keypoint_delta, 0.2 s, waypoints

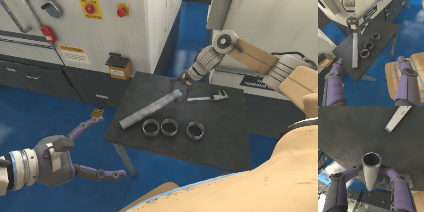R 67 542 463, -47 88 3, 51 30 -81, 33, tips 0 -25 145, 0 25 146. L -124 363 149, 61 62 50, 46 23 -86, 126, tips 0 75 146, 0 -74 147. Camera 1355, 0 80 60, 100 0 0

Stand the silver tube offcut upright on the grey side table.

R497453484507505483489493505t500517494i500473490 L500500500500500500500500500
